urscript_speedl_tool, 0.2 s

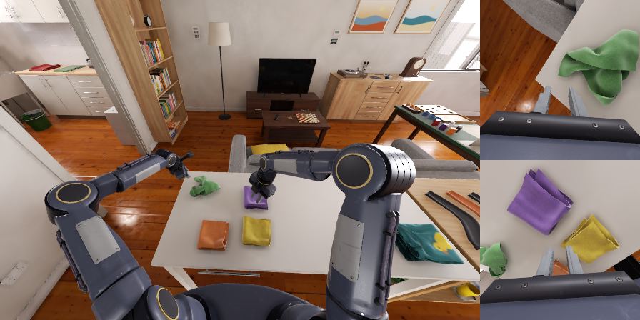R 74 606 427, -18 98 1, 62 12 -77, 22. L -292 643 614, 11 89 45, 46 35 -82, 32. Base. Camera 1596, 0 66 75, 100 0 0

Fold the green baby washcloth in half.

speedl(in_tool([0.000, 0.000, 0.000, 0.00, 0.00, 0.00]), a=5) # right
rq_move(203) # right
speedl(in_tool([0.016, 0.115, -0.062, 0.29, 0.16, 0.50]), a=5) # left
rq_move(189) # left
set_base([0.000, 0.000, 0.00])
